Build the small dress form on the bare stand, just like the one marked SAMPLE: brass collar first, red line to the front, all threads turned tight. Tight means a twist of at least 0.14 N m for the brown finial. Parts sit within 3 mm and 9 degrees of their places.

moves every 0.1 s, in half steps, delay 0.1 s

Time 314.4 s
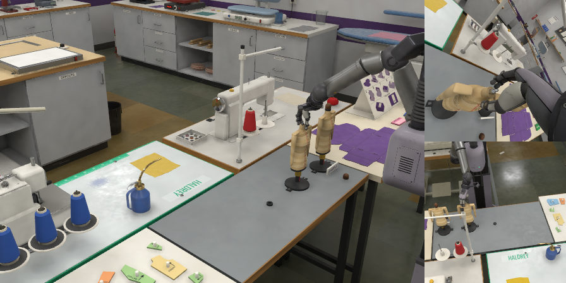C526 R597685680501600502472498596039t512513605i520565605m506565605r492535553e657599625

R499486498e502498493
R495476493501504497500e506496493
R476474481502506495500e497502503
R452480469502510493500e479514508
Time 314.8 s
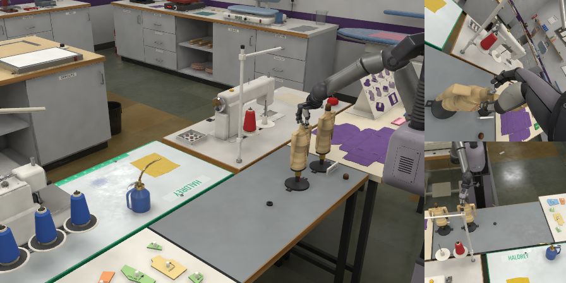C526 R596683680502600502472498596043t513512605i520567605m506568605r492534555e657599624

R425498453502514489500e454532519
R406516443503516486500e433552525
R407542439503514486500e424564531
R420564440501510487500e424570524
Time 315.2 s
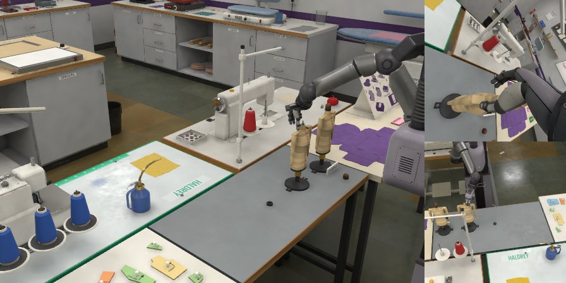C526 R585683673509600503479498598043t513511605i520567605m506568605r492534555e652603626

R441590445501504491500e431572526
R457610448500500494500e440572529
R470624449499496498500e450572532
R478628446499494503500e455572528
